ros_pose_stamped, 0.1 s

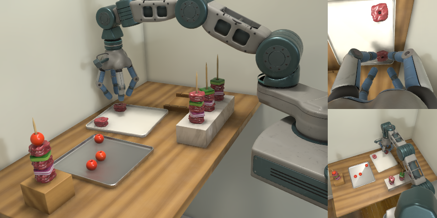R 709 157 68, 0 0 -100, 91 -42 0, 47, tips 0 -33 157, 33 0 158, 0 33 157, -33 0 158. Base. Camera -252 828 507, 68 -62 -40, -69 -72 -5
pose: {position: {x: 0.7089, y: 0.1570, z: 0.0682}, orientation: {x: -0.843, y: -0.538, z: 0.002, w: 0.001}}
gripper: {position: 0.0468}
thumb: {thumb_x: 0.0000, thumb_y: -0.0328, thumb_z: 0.1570}
index: {index_x: 0.0329, index_y: 0.0000, index_z: 0.1576}
middle: {middle_x: 0.0000, middle_y: 0.0330, middle_z: 0.1573}
ring: {ring_x: -0.0329, ring_y: 0.0000, ring_z: 0.1576}
base: {forward: 0.0000, left: 0.0000, turn_left: 0.000}

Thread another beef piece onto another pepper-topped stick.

pose: {position: {x: 0.7098, y: 0.1576, z: 0.0531}, orientation: {x: -0.843, y: -0.538, z: 0.001, w: 0.000}}
gripper: {position: 0.0472}
index: {index_x: 0.0327, index_y: 0.0000, index_z: 0.1576}
middle: {middle_x: 0.0000, middle_y: 0.0324, middle_z: 0.1572}
ring: {ring_x: -0.0328, ring_y: 0.0000, ring_z: 0.1577}
base: {forward: 0.0003, left: 0.0000, turn_left: -0.001}
